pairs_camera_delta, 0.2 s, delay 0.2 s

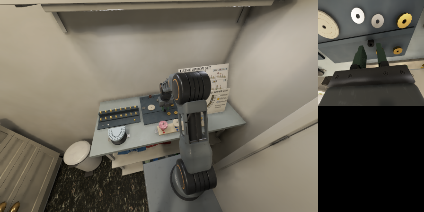R 45 14 803, 1 67 74, 97 -18 16, 28. Base. Camera 664, 0 -67 -75

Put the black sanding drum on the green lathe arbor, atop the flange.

position x=-1 y=+2 z=+5 rotation rx=+0.3 ry=-0.1 rz=+0.1 | base forward=+0 left=+0 turn_left=+0.0
